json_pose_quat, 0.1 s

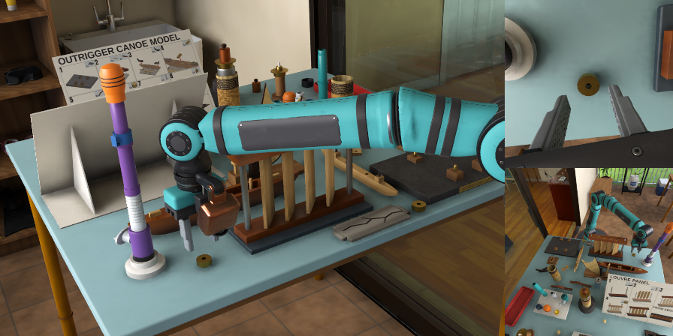R 379 662 60, 0 0 -100, 41 -91 0, 45. Camera -693 697 724, 89 -12 -44, -17 -98 -7
{"arm": {"position": [0.379, 0.662, 0.060], "rotation": [0.001, 0.977, 0.212, 0.000], "gripper": 0.045}}

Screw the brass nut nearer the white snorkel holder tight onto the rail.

{"arm": {"position": [0.379, 0.661, 0.049]}}
